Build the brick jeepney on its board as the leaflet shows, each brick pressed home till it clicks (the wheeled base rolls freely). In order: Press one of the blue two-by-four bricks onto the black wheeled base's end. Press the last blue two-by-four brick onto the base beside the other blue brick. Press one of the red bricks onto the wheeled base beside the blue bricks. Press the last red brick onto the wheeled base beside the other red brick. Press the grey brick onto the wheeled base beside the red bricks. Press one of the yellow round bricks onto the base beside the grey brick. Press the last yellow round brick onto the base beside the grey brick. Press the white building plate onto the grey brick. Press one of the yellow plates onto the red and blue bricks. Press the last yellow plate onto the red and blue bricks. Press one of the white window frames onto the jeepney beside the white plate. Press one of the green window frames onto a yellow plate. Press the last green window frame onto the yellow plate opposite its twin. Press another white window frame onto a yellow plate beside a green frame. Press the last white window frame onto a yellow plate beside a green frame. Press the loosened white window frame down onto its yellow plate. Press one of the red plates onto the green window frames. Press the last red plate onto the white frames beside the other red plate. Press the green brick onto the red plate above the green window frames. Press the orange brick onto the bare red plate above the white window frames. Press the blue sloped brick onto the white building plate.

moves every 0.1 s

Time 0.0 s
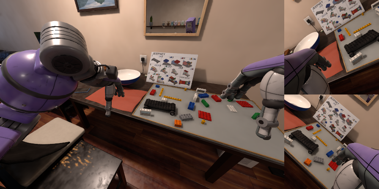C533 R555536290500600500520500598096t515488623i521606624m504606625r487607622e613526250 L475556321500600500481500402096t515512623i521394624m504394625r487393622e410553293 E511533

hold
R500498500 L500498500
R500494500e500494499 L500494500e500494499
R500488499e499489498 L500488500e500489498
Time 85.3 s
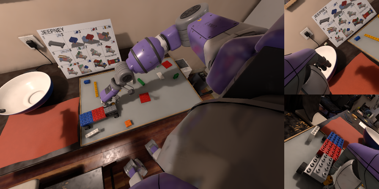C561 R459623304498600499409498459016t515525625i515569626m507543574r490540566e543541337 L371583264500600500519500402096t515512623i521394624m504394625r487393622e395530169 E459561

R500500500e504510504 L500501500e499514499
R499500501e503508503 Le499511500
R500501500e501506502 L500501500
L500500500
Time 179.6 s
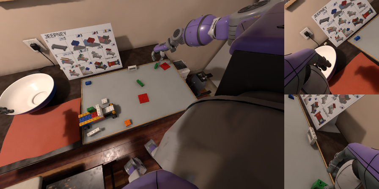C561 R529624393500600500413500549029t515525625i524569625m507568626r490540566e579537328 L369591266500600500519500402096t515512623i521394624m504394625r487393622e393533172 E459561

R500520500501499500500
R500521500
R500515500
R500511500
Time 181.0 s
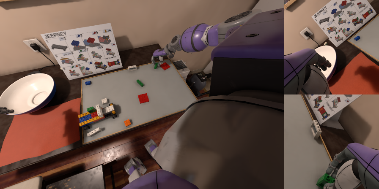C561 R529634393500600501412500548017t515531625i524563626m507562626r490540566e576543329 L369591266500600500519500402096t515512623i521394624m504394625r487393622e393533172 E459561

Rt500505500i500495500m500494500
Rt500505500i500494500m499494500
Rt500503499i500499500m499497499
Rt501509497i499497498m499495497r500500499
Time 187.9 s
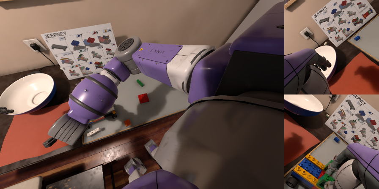C561 R435619283500600502455499589011t515534624i523560625m507559626r490543556e493555317 L369591266500600500519500402096t515512623i521394624m504394625r487393622e393533172 E459561

R500502500
hold
hold
hold
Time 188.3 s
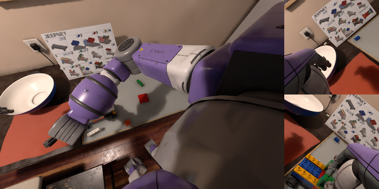C561 R435619283500600502455499589011t515534624i523560625m507559626r490543556e493556317 L369591266500600500519500402096t515512623i521394624m504394625r487393622e393533172 E459561

R500503499
R500504499t502523491i498489496m499488495
R501505499t502524490
R501505500m499488494
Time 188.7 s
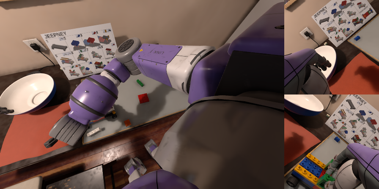C561 R435620283500600502455498589010t515534624i523560625m506559626r490543556e493556317 L369591266500600500519500402096t515512623i521394624m504394625r487393622e393533172 E459561

Ri498488496
hold
R501502499
R500500499
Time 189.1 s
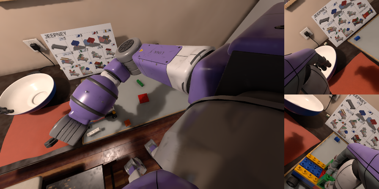C561 R435620283500600502455498590010t515534624i523560625m506559625r490543556e493556317 L369591266500600500519500402096t515512623i521394624m504394625r487393622e393533172 E459561

R500500500
hold
hold
hold
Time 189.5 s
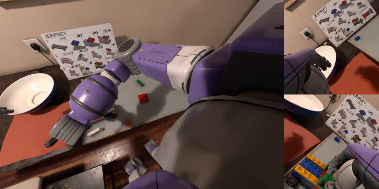C561 R435620283500600502455499589010t515534624i523560625m506559625r490543556e493556317 L369591266500600500519500402096t515512623i521394624m504394625r487393622e393533172 E459561

hold
Rt501515496i499493498m499492497
Rt500502500i500499500m500499500
Rt500499500i500501500m500501500
Rt500499500i500501500m500501500
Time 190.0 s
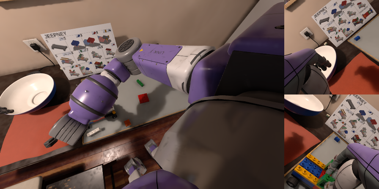C561 R435619283500600502455499589014t514532624i523561626m506560626r490543556e493556317 L369591266500600500519500402096t515512623i521394624m504394625r487393622e393533172 E459561

Rt500499499i500502499m500502499
Rt500498500i500502500m500502500
Rt500493500i500508500m500509500r500499503
Rt501494500i500506500m500507500r500499505
Rr500499505
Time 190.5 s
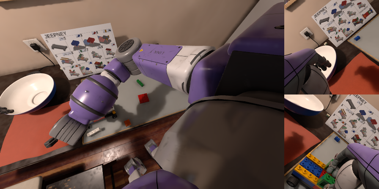C561 R435620283500600502455499589026t514527624i523568625m506568626r490542559e493556317 L369591266500600500519500402096t515512623i521394624m504394625r487393622e393533172 E459561

Rr500499505
R500498501i501500500r500499505
R502487505r500499504
R505476512500501500500e506484513
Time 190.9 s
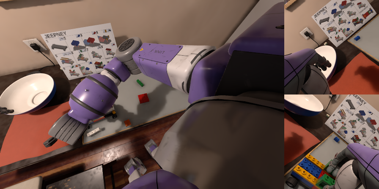C561 R435617284500600502455499589028t515526624i524568625m506569626r490541565e493555318 L369591266500600500519500402096t515512623i521394624m504394625r487393622e394533172 E459561

R512476526500502500500r500499501e516481521
R517483538500502500500e528483526
R520493545500502500500e537487527
R522500548500503500500e540489524
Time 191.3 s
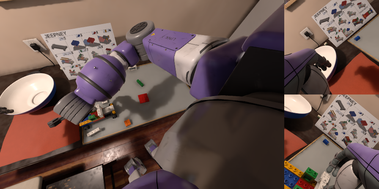C561 R441610298500600502458498591028t515526624i524568625m506569626r490540566e504548328 L369591266500600500519500402096t515512623i521394624m504394625r487393622e394533172 E459561

R522504549e541491521
R521504548500502500500e541491518
R521505546499503500500e539492514
R522505548500503500500e539491511
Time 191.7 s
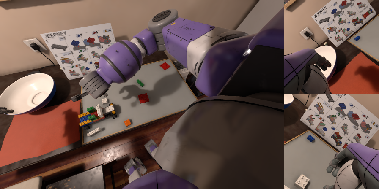C561 R451612319500600501461499592028t515526624i524568625m506569626r490540566e521544336 L369591266500600500519500402096t515512623i521394624m504394625r487393622e394533172 E459561

R522505548500502500500e537492508
R521504548500503500500e535492506
R521505548500503500500e533493504
R521504548500503500500e531494502
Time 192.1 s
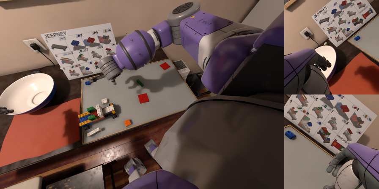C561 R460614339500600501465499594028t515526624i524568625m506569626r490540566e536541339 L369591266500600500519500402096t515512623i521394624m504394625r487393622e394533172 E459561

R522504548e528494501
R522504547500502500500e524495500
R521505547500503500500e521496499
R521505547500503500500e516496499
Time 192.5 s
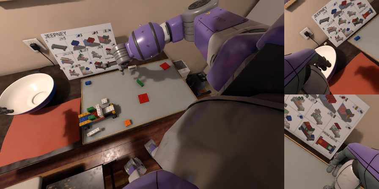C561 R469616360500600500468500595028t515526624i524568625m506569626r490540566e547539339 L369591266500600500519500402096t515512623i521394624m504394625r487393622e393533172 E459561

R521505547500503500500
R521506547
R519508541500502501500
R517511535
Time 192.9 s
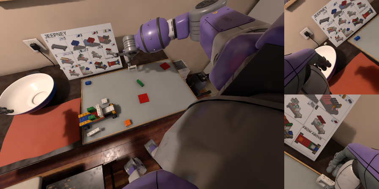C561 R478619381500600499472501596028t515526624i524568625m506569626r490540566e552539338 L369591266500600500519500402096t515512623i521394624m504394625r487393622e394533172 E459561

R511513525501502500500
R506514516
R503510507
hold
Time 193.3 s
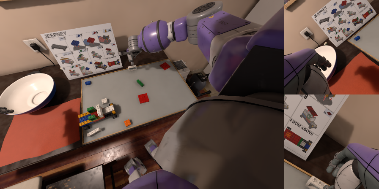C561 R481624387500600500473500596028t515526624i524568625m506569626r490540566e550541338 L369591266500600500519500402096t515512623i521394624m504394625r487393622e394533172 E459561

hold
hold
hold
R499511500e495502500
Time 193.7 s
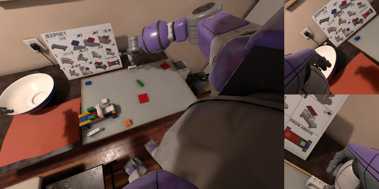C561 R481624387500600500473500596028t515526624i524568625m506569626r490540566e550541338 L369591266500600500519500402096t515512623i521394624m504394625r487393622e394533172 E459561

R499520500e491507500
R499520500e492509499
R500515500
R500510500500500501500
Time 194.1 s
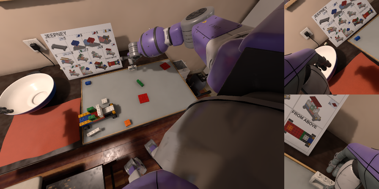C561 R481632386500600500473500596028t515526624i524568625m506569626r490540566e547544338 L369591266500600500519500402096t515512623i521394624m504394625r487393622e394533172 E459561

R500508499
R499504500
hold
R500500500
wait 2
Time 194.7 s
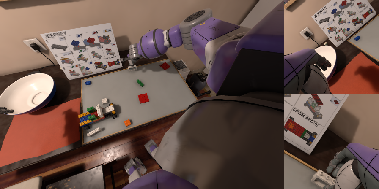C561 R481633386500600500473500596028t515526624i524568625m506569626r490540566e547545337 L369591266500600500519500402096t515512623i521394624m504394625r487393622e394533172 E459561

Rt500504500i500496500m500494499
Rm500494499
Ri500496500m500495500
Rt500503500i500496500m500496500
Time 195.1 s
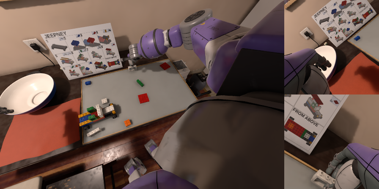C561 R481633386500600500473500596019t515529624i524564625m506563625r490540566e547545337 L369591266500600500519500402096t515512623i521394624m504394625r487393622e394533172 E459561

Rt500503500i500496500m500496500
Rt500503500i500496500m500495500
Rt500503500i500496500m500496500
Rt500499500i500496500m500501500
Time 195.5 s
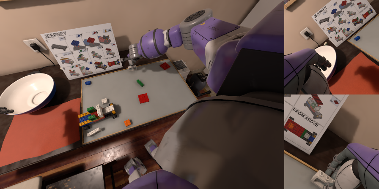C561 R481633386500600500473500596013t515531624i524560625m506559626r490540566e547545337 L369591266500600500519500402096t515512623i521394624m504394625r487393622e394533172 E459561

Rt500501500i499500500m500499500
Rt500508498i499498499m500496498r500500499
Rt501515496i499495498m500493497r500500497
Rt501518494i499492497m499492496
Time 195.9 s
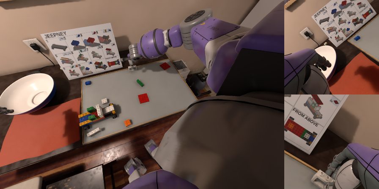C561 R481633386500600500473500596011t515533624i524559625m507558625r490540564e547545337 L369591266500600500519500402096t515512623i521394624m504394625r487393622e394533172 E459561

R500497500r500500497
R500491500m499491497r500500497
R500485500
R500480500m500491496r500500497
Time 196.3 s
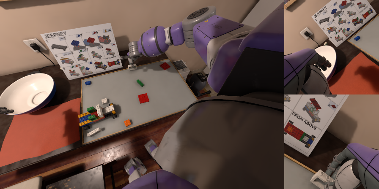C561 R481629386500600500473500596011t515533624i524559625m506558626r490540561e548544338 L369591266500600500519500402096t515512623i521394624m504394625r487393622e394533172 E459561

R500482501
Rr500501497
R500498500
R500500500
Rr500501499
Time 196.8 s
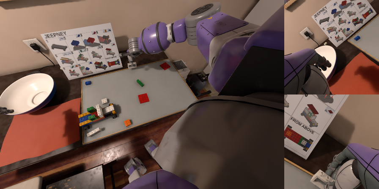C561 R481625386500600500473500596011t515533624i524559625m507558625r490541557e550542338 L369591266500600500519500402096t515512623i521394624m504394625r487393622e394533172 E459561

R496498494
R488495482500499500500
R480491470500498500500t502516495r500501499e493495502
R475489461500498500500
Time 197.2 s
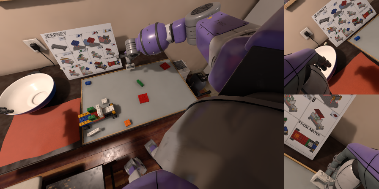C561 R476623380500600500472500596011t515533624i524559625m507558625r490542556e549541338 L369591266500600500519500402096t515512623i521394624m504394625r487393622e393533172 E459561

R473488458500498500500
R472488457500498499500
R472487456500498499500e480498501
R472487457500497500500e477497501
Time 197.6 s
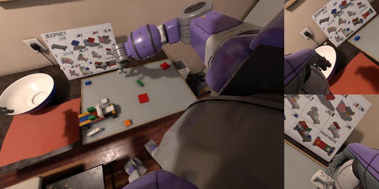C561 R465618362500600501469499595011t516533624i524559625m507558625r490543556e542541339 L369591266500600500519500402096t515512623i521394624m504394625r487393622e393533172 E459561

R471487456500497500500e475499500
R472489457499498499500e472501499
R472487457500498500500e469500498
R473488458500498500500e468500496
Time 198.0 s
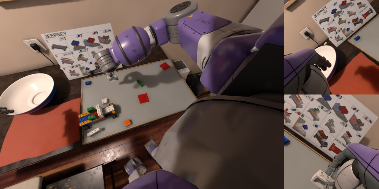C561 R453613343500600501466499594011t516533624i524559625m507558625r490543556e531540338 L369591266500600500519500402096t515512623i521394624m504394625r487393622e394533172 E459561

R472487456500497499500e465501494
R472487457e463501492
R472488457500498500500e463501490
R472487457500497500500e462500487
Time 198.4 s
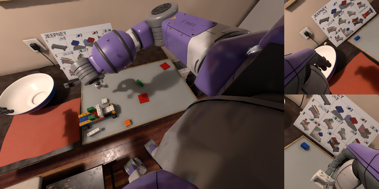C561 R441607325500600501463499593011t516533624i524559625m507558625r490543556e515541335 L369591266500600500519500402096t515512623i521394624m504394625r487393622e394533172 E459561

R472487457e461499484
R472488456500498500500e460499481
R472488457500498500500e461500479
R472490457500497500500e462501476
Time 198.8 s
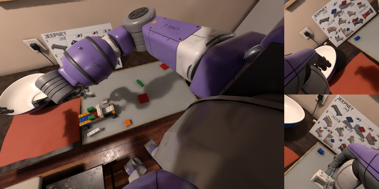C561 R429602306500600501460499592011t516533624i524559625m507558625r490543556e499540327 L369591266500600500519500402096t515512623i521394624m504394625r487393622e394533172 E459561

R473498459e465504473
R476511463500498500500e469509472
R482523472500498500500
R491529485
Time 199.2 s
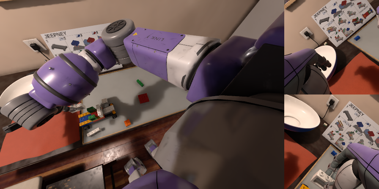C561 R419606290501600502457499590011t516533624i524559625m507558625r490543556e486544316 L369591266500600500519500402096t515512623i521394624m504394625r487393622e394533172 E459561

R497526496
R501523500
R501516500
R500508500
